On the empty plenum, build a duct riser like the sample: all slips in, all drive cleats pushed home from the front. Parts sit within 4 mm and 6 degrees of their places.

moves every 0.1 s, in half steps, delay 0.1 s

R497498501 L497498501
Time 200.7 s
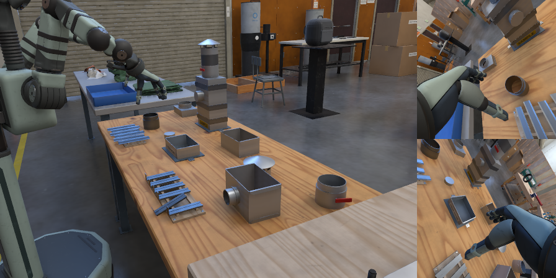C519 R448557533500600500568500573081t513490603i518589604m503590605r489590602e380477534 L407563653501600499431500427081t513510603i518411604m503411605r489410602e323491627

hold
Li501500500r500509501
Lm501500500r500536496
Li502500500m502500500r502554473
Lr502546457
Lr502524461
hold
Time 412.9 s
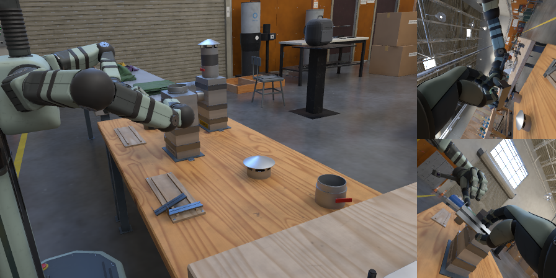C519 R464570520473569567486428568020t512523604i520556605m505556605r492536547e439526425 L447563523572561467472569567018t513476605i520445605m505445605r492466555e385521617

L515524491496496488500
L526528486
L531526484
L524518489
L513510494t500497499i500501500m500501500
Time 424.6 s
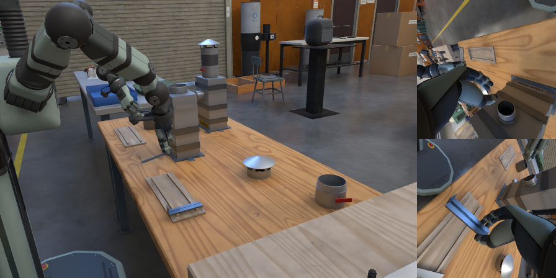C519 R466587489521595476479528594020t512522604i520554605m505555605r492536547e430491434 L434573550564567538484464592018t513476605i520446606m506446605r492466555e374478594

R471446574476524508500 L482452424532516506500e481460393
R473446575474522507500 L483452423532518506500e478472401
R470446576474522507500 L483454423530518505500e491490425
R472446577474522507500 L484456428528516504500e509504449
R474448574474522507500 L486464444524514503500e515510462
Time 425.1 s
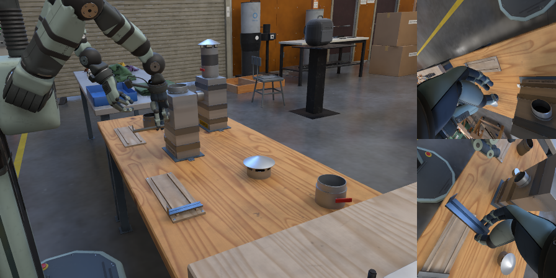C519 R458572509507587451496550587020t512522604i520554605m505555605r492536547e429478462 L430560529568557546501437578018t513476605i520446606m506446605r492466555e370468566

R476452568477522507500 L490474460517510504500e511508471
R478462553482516505500 L493486477509506501500e506506483
R484472537486510503500 L496492491504502500500
R490482522493506500500
R495492508497504501500 L498498499
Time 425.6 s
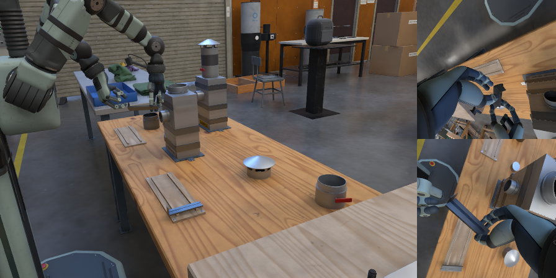C519 R451561524493575434506566575020t512522604i520554605m505555605r492536547e423475484 L428554519570553548508427568018t513476605i520446606m506446605r492466555e372469559

L498500499
hold
hold
R497498501
L497500501498500499500
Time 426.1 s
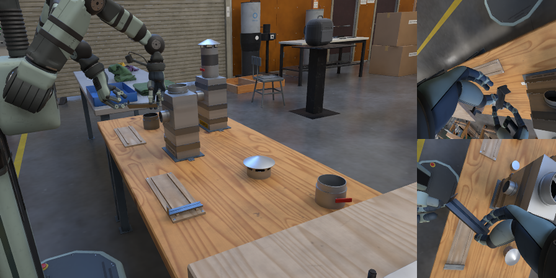C519 R451560525491574434507567574020t512522604i520554605m505555605r492536547e422475486 L428554519570553548508427568018t513476605i520446606m506446605r492466555e372469559

L502504501497496498500
L506508502496492495500
L513514509496492495500
L519518515497494498500
L521516516498498499500
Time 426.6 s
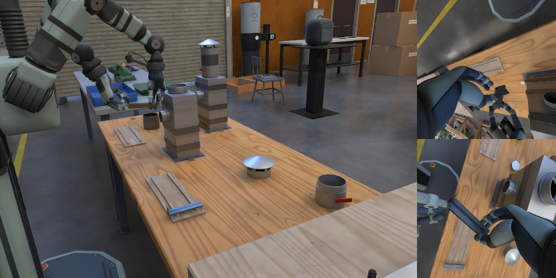C519 R451560525491574434507567574020t512522604i520554605m505555605r492536547e422475486 L430556520569552550503429570018t513476605i520446606m506446605r492466555e374470559

L519514515
L513510513
L506506509t500497500i500503500m500502500
L502502504t500493500i500507500m500506500
L499500502
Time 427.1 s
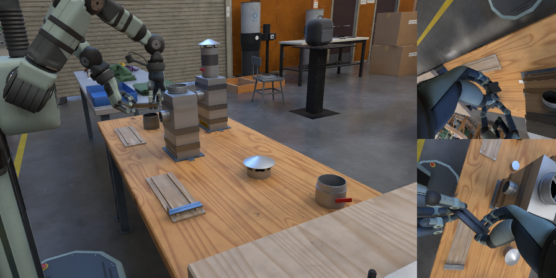C519 R451560525491574434507567574020t512522604i520554605m505555605r492536547e422475486 L435560523569552550502429570016t513475605i520447606m506446605r492466555e377473560

Lt500494500i500507500m500506500
L497500501t500494500i500507500m500506500
Lt500494500i500506500m500506500
Lt500496499i500504499m500502499
Lt500493497i499504498m499502498
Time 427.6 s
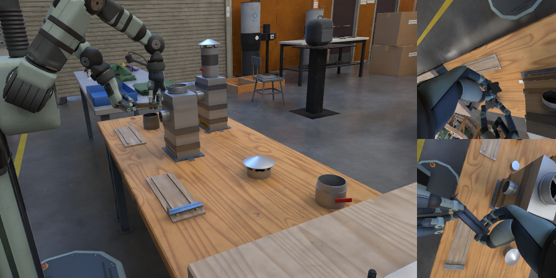C519 R451560525491574434507567574020t512522604i520555605m505555605r492536547e422475486 L435560523569552550503429570001t513469606i521455606m506454606r492466555e377473560

Lt501488495i498505497m499503497r500500498
Lt502485494m499504498
Li499504498r500500497
Rt502516496i498491498m500494498 Lt502487495i499504498m500503499
Rt501505499i499497499m500498499 Li499504498r500500498
R498498503t500499500i500501500m500501500
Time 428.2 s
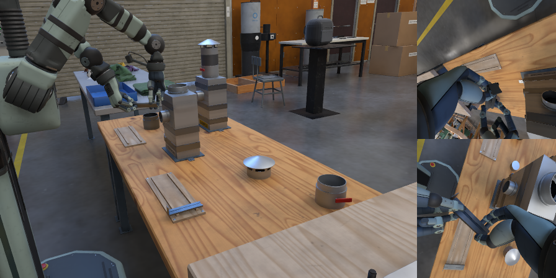C519 R451560525491574434507567574020t512522604i520554605m505555605r492536547e422475486 L435560523569552550502429570000t512468605i520457606m505455605r492466553e377473560

Li499504498r500500498
Ri501501500m500501500
R497498501t500500499i500501500m500501500
R496496502t500499500i500501500m500501500 L497500498i499504498r500500498
R499482513t500495500i500505500m500505500r500500501 L492510490498498499500
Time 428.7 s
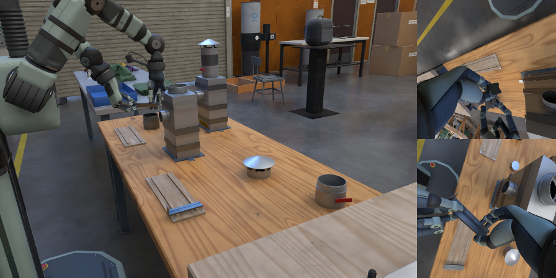C519 R451560526491574434507567574024t512520605i520556606m505557605r492536547e422475486 L435560523569552550502429570000t512469605i520457606m505455605r492466550e377473560

R503472521501498498500t500496500m500504500r500499504 L486520481494496498500
R513488499507494500500t500498500 L474516486486494496500r500499499
R522512469513490501500r500499505 L464506493477490495500
R529536440519486503500r500499505 L463504498473486494500
R532552421524484503500 L470504502470484495500
